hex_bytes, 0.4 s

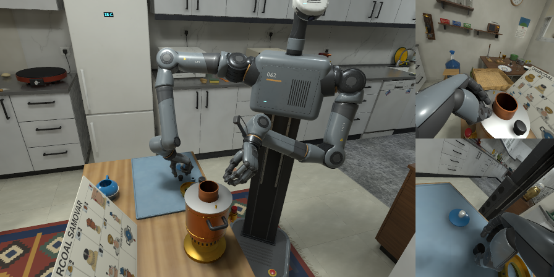R -98 730 1009, 0 100 1, 88 0 48, 36, tips 16 20 124, 26 73 125, 6 73 125, -13 40 67. L 91 496 671, -67 71 -22, -31 1 95, 5, tips 16 -36 124, 24 -57 124, 6 -57 125, -13 -41 66. Base. Camera 781, 2 47 88, 100 -5 0

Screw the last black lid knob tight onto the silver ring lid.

7D47FE8948018098009F28008008008008008008008008008008008007F37DD7FA7F58047F5F23800800800800800800800800800800800800800800800
